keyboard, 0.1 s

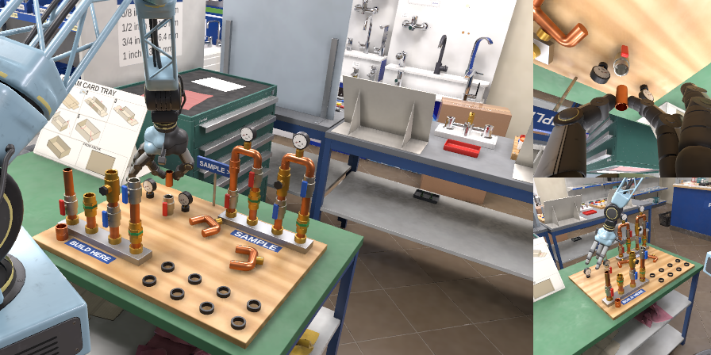R -225 583 1216, -1 94 35, -100 -1 -1, 15, tips 0 -21 174, 30 103 172, 0 17 176, -30 103 172. Base. Camera 718, 4 42 90, 100 -9 0

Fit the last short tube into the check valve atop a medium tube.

> a7 r10 s10 e6 x15 ring 0 -2 0
